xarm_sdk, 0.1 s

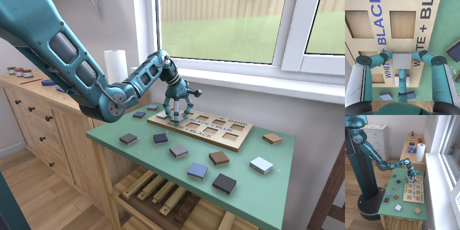R 436 338 791, 0 0 -100, -98 -22 0, 48, tips 0 -34 153, 28 16 152, -26 15 152. Base. Camera 275 -314 1107, 19 89 -41, 98 -22 -1
arm.set_servo_cartesian([436.1, 337.5, 791.5, -179.9, 0.0, -77.5])
arm.set_gripper_position(278)
arm.move_thumb(0.0, -34.4, 152.6)
arm.move_index(28.4, 16.4, 152.5)
arm.move_middle(-26.1, 15.1, 151.8)
base.move(0.0, 0.0, 0.0)

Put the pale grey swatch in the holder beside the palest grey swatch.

arm.set_servo_cartesian([436.1, 337.6, 792.4, -179.9, 0.0, -77.5])
arm.set_gripper_position(300)
arm.move_thumb(0.0, -36.4, 152.6)
arm.move_index(30.3, 17.3, 152.3)
arm.move_middle(-27.9, 16.0, 151.6)
base.move(-0.2, 0.0, 0.0)
